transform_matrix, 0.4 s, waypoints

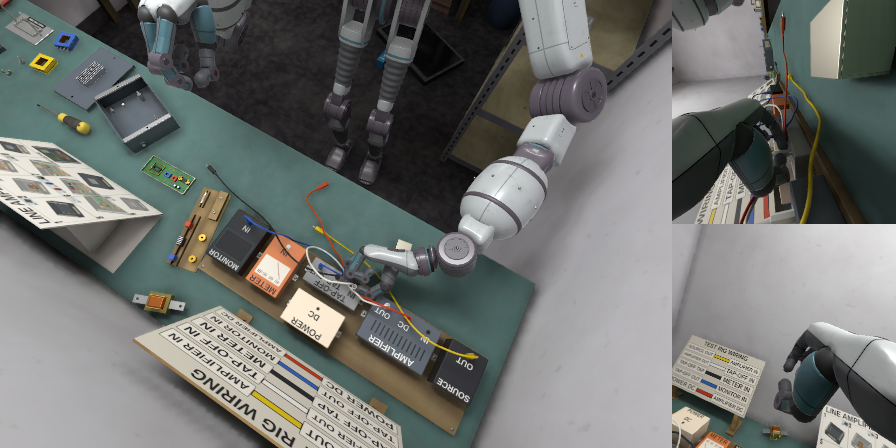R 682 -100 1234, 61 30 -73, 78 -5 63, 5, tips 24 40 133, 26 77 135, 9 54 93. L 808 252 858, 82 -30 -48, 30 95 -9, 0, tips 20 -45 133, 30 -69 136, 9 -56 79. Base. Camera 932 239 1650, -31 -11 -94, -40 92 3
right matrix: -0.151 0.778 0.610 0.682 0.951 -0.055 0.305 -0.100 0.271 0.626 -0.731 1.234; gripper: 0.005; thumb: 0.024 0.040 0.133; index: 0.026 0.077 0.135; middle: 0.009 0.054 0.093
left matrix: -0.482 0.296 0.824 0.808 0.069 0.951 -0.301 0.252 -0.873 -0.088 -0.479 0.858; gripper: 0.000; thumb: 0.020 -0.045 0.133; index: 0.030 -0.069 0.136; middle: 0.009 -0.056 0.079
base: 0.000 0.000 0.000

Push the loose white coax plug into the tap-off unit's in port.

right matrix: -0.151 0.778 0.610 0.683 0.951 -0.054 0.304 -0.099 0.270 0.626 -0.732 1.234; thumb: 0.025 0.040 0.133; middle: 0.009 0.054 0.092
left matrix: -0.488 0.298 0.820 0.807 0.074 0.951 -0.302 0.253 -0.869 -0.087 -0.486 0.846; thumb: 0.026 -0.060 0.125; index: 0.030 -0.053 0.126; middle: 0.009 -0.055 0.079
